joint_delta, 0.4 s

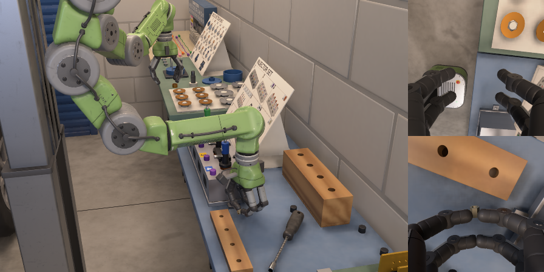R joints -10 -20 38 72 145 108 42, 410 -141 22, 0 0 -100, -39 92 0, 5, tips 18 -11 130, 18 10 130, -18 6 130, -18 -6 129. L joints 60 -18 67 62 124 144 -112, 280 542 199, 0 0 -100, 100 9 0, 55, tips 18 36 147, 18 -36 146, -18 -36 147, -18 37 146. Torso joints 834. Base. Camera 131 -1096 682, 16 90 -41, 98 -18 -2

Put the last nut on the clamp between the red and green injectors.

R503505521501480540492495t500502499i500497498m500497498r500503498 L500500500500500500500499t500500499i500500500m500500500r500500500 B500500500
